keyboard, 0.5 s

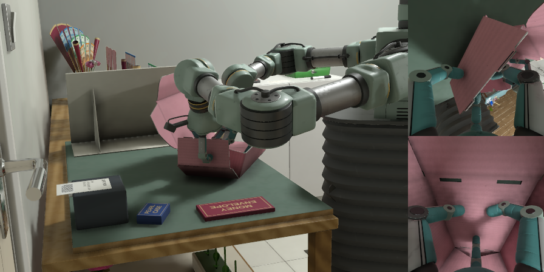R 57 421 1486, -14 98 -10, 65 1 -76, 75, tips 0 -30 132, 25 14 130, -66 39 147. L 10 338 1288, 15 87 48, -67 -26 70, 46, tips 0 30 133, 28 -16 133, -26 -15 133. Base. Camera 439, -1 23 97, 100 4 0

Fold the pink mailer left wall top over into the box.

R> x3 L> d17 r25 w47 i1 j3 x2 index -1 1 0
